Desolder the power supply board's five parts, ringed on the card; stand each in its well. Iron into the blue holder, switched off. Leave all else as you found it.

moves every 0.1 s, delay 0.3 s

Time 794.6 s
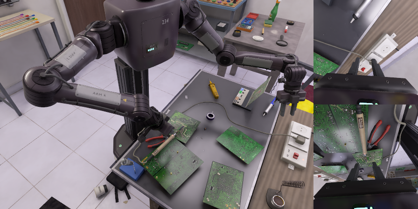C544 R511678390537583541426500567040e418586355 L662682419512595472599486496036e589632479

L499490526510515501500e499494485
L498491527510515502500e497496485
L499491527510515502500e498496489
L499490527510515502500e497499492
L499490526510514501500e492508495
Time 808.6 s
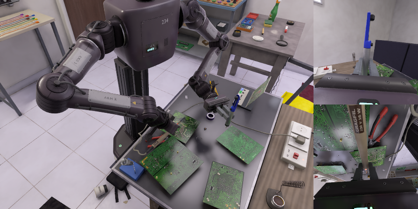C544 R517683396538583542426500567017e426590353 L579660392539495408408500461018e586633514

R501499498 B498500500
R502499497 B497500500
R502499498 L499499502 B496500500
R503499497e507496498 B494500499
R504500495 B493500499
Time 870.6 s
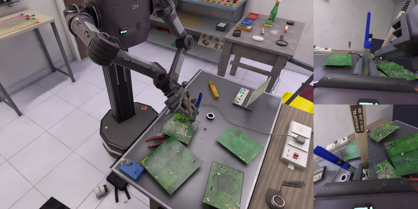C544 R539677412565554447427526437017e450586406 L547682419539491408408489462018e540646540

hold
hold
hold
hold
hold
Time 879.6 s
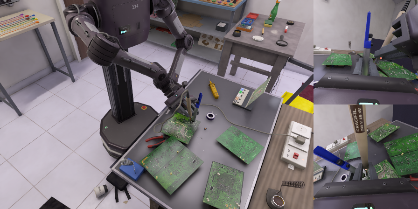C544 R539677412565554447427526437017e450586406 L547682419539491408408489462018e540646540

hold
hold
hold
hold
hold
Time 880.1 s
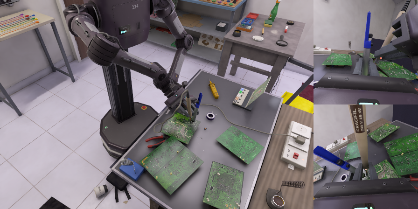C544 R539677412565554447427526437017e450586406 L547682419539491408408489462018e540646540

hold
hold
hold
hold
hold
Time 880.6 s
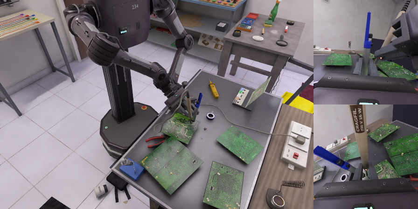C544 R539677412565554447427526437017e450586406 L547682419539491408408489462018e540646540

hold
hold
hold
hold
hold
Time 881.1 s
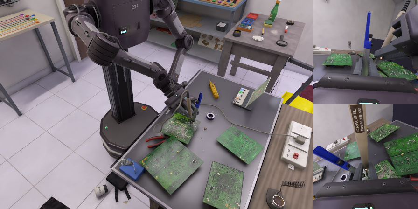C544 R539677412565554447427526437017e450586406 L547682419539491408408489462018e540646540

hold
hold
hold
hold
hold
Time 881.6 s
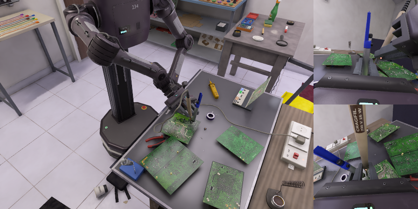C544 R539677412565554447427526437017e450586406 L547682419539491408408489462018e540646540

hold
hold
hold
hold
hold
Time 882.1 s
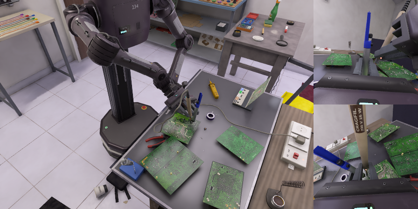C544 R539677412565554447427526437017e450586406 L547682419539491408408489462018e540646540

hold
hold
hold
hold
hold
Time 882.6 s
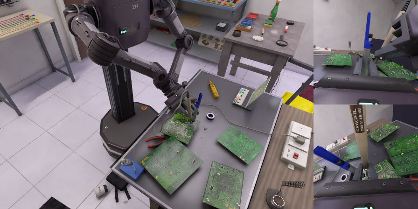C544 R539677412565554447427526437017e450586406 L547682419539491408408489462018e540646540

hold
hold
hold
hold
hold
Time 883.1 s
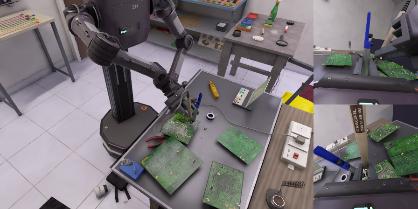C544 R539677412565554447427526437017e450586406 L547682419539491408408489462018e540646540

hold
hold
hold
hold
hold
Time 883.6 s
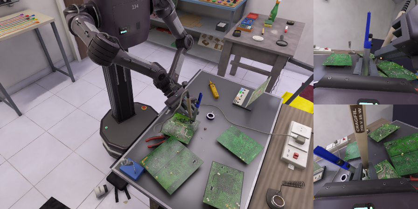C544 R539677412565554447427526437017e450586406 L547682419539491408408489462018e540646540

hold
hold
hold
hold
hold
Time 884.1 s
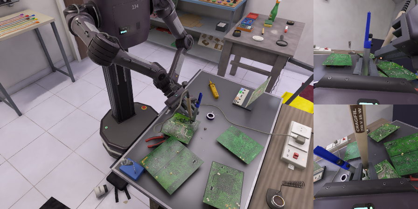C544 R539677412565554447427526437017e450586406 L547682419539491408408489462018e540646540

hold
hold
hold
hold
hold
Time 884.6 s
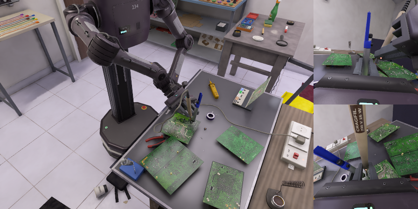C544 R539677412565554447427526437017e450586406 L547682419539491408408489462018e540646540

hold
hold
hold
hold
hold
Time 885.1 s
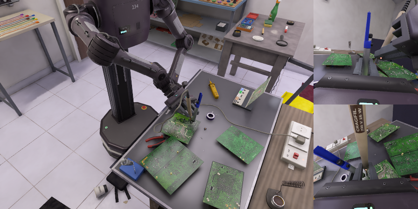C544 R539677412565554447427526437017e450586406 L547682419539491408408489462018e540646540

hold
hold
hold
hold
hold
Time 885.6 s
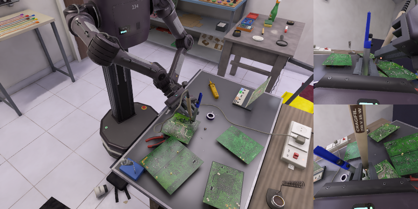C544 R539677412565554447427526437017e450586406 L547682419539491408408489462018e540646540

hold
hold
hold
hold
hold
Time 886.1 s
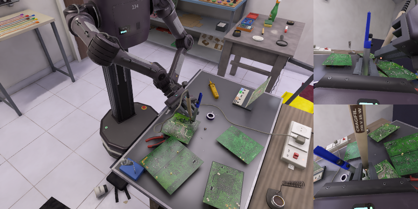C544 R539677412565554447427526437017e450586406 L547682419539491408408489462018e540646540

hold
hold
hold
hold
hold
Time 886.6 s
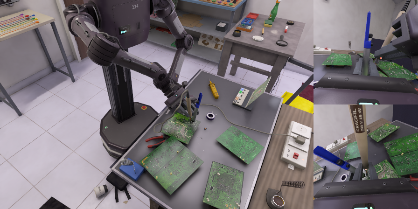C544 R539677412565554447427526437017e450586406 L547682419539491408408489462018e540646540

hold
hold
hold
hold
hold
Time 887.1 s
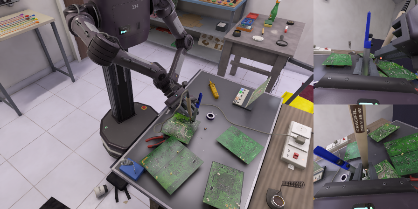C544 R539677412565554447427526437017e450586406 L547682419539491408408489462018e540646540

hold
hold
hold
hold
hold
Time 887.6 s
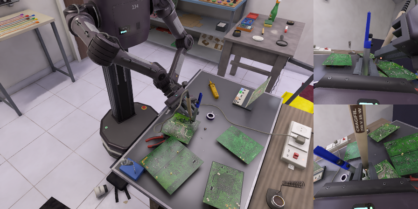C544 R539677412565554447427526437017e450586406 L547682419539491408408489462018e540646540

hold
hold
hold
hold
hold
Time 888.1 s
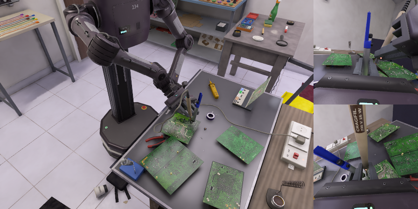C544 R539677412565554447427526437017e450586406 L547682419539491408408489462018e540646540

hold
hold
hold
hold
hold
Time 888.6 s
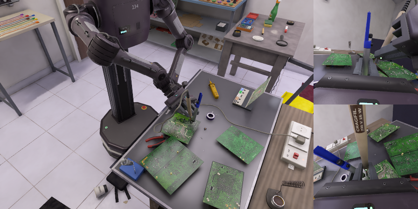C544 R539677412565554447427526437017e450586406 L547682419539491408408489462018e540646540

hold
hold
hold
hold
hold
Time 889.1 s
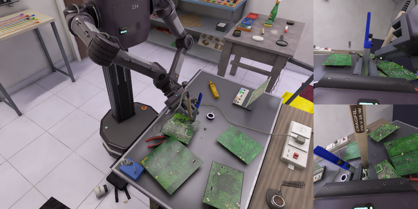C544 R539677412565554447427526437017e450586406 L547682419539491408408489462018e540646540

hold
hold
hold
hold
hold
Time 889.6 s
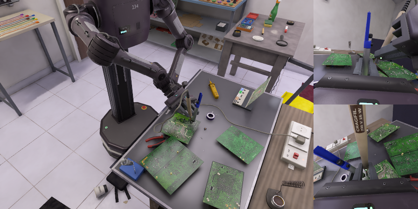C544 R539677412565554447427526437017e450586406 L547682419539491408408489462018e540646540

hold
hold
hold
hold
hold
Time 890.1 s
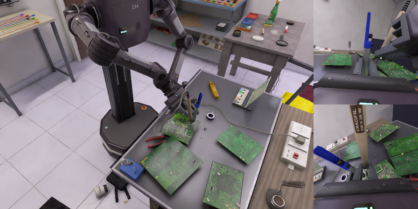C544 R539677412565554447427526437017e450586406 L547682419539491408408489462018e540646540

hold
hold
hold
hold
R499500498 L500499499
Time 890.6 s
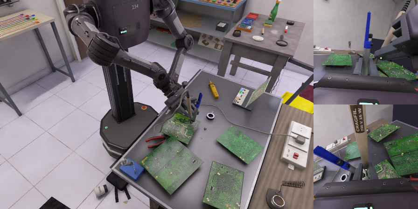C544 R539677412565554447427526437017e450586406 L547682419539491408408489462018e540646540

R500500497500501500500 L500500499
R500499498 L500500499
hold
hold
L499499501
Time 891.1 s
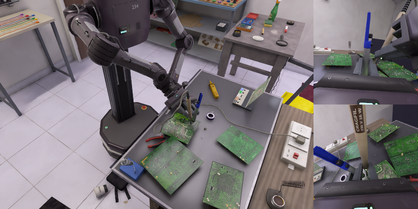C544 R539677411565554447427526437017e450586406 L547682418539491408408489462018e540647540

hold
R499501500 L499499501499500500500
R499503500
R498504501 L499499500
R498503502
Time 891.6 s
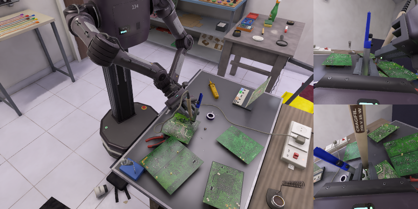C544 R540677411565554446427526437017e450586406 L548682418539491408408489462018e540647540

R498501502
hold
hold
hold
hold
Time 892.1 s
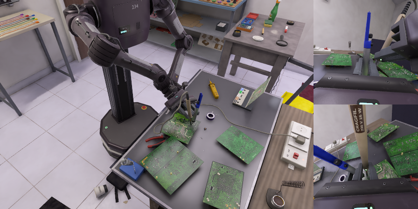C544 R539679411565553446427526437017e451587406 L548682418539490408408488462018e540647540

hold
hold
hold
hold
hold
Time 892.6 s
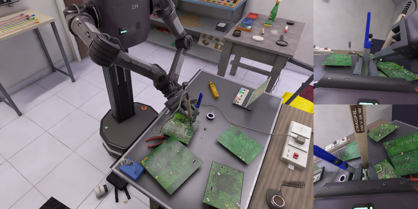C544 R539679411565553446427526437017e451587406 L548682418539490408408488462018e540647540

hold
hold
hold
hold
hold
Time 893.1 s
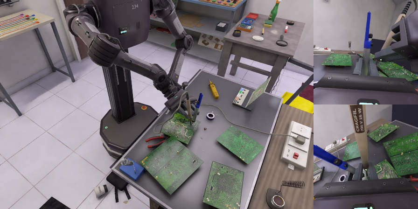C544 R539679411565553446427526437017e451587406 L548682418539490408408488462018e540647540

hold
hold
hold
hold
hold
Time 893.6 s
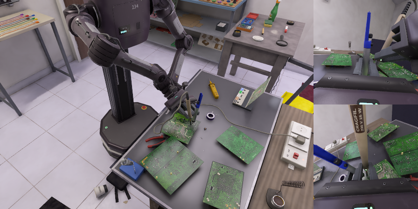C544 R539679412565554446427526437017e451587406 L548682418539490408408488462018e540647540

hold
hold
hold
hold
hold
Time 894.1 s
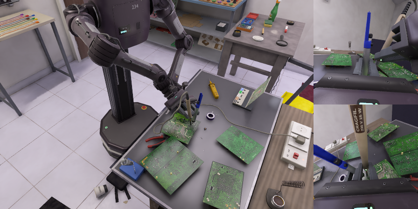C544 R539679412565554446427526437017e451587406 L548682418539490408408488462018e540647540

hold
hold
R499500500 L499499500
R500496497 L497499498501500498500
R501492493 L494500495503500496500
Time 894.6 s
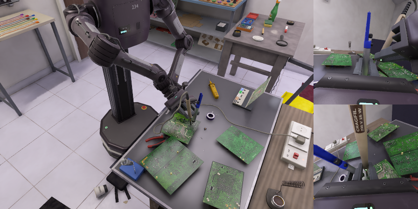C544 R539679412565554446427526437017e451587406 L548682418539490408408488462018e540647540

R504489484 L492501493505500494500
R505491479 L490502493506500493500
R504494487 L493505496504500496500
R503497498 L497506499
R504498503 L499504501
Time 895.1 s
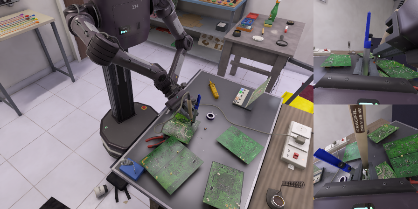C544 R540676408565554446426526437017e449584405 L546683416539492408408495462018e540647538

R505500504
R504500503
hold
hold
hold
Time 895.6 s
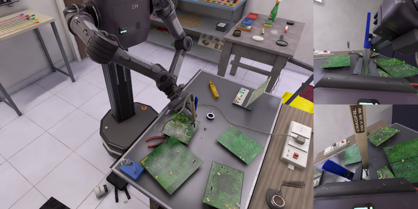C544 R543675405565554446426526437017e450584406 L544684415539493408408499461018e539648537

R494489495500501500500 L498502500
R488478488500503500500 L498499500
R483471480500508500500 L498497501
R483470476499511500500e483498491 L499494502
R491472479499510500500e491499496 L499491502
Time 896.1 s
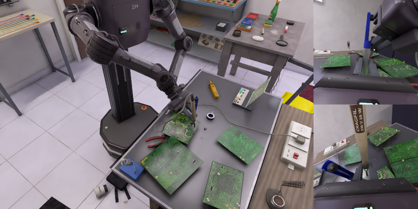C544 R542674404564554446426526438017e449583405 L544684415539493408408499461018e539648537

R502476486500507500500 L500490502
R512482494500504500500 L500490503
R518489500 L500491503
R513498502 L499493502
R504508502 L499495502
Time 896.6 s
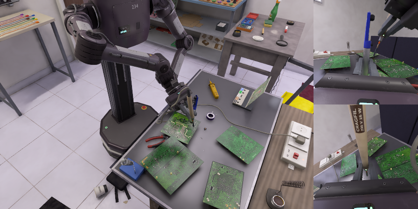C544 R538659394556554437418526450017e441581401 L544681416538495408408499461018e541646539

R499518500 L499497501
R498526500 L499497500
R497531500
R497531500
R497526500
